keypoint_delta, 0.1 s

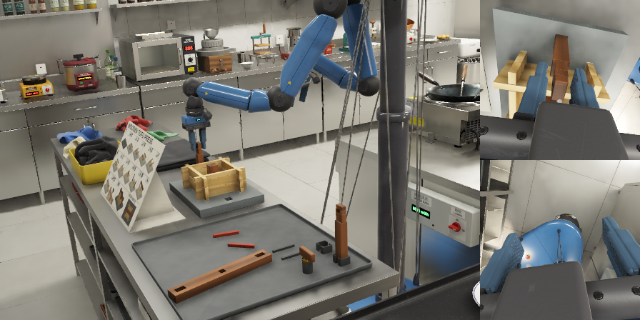R 224 519 2409, -21 97 15, 60 0 80, 94. L -198 558 1917, -1 100 1, 90 0 43, 30. Base. Camera 719, -2 31 95, 100 7 0

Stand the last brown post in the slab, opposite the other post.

R500500500 L500499500 B500500500
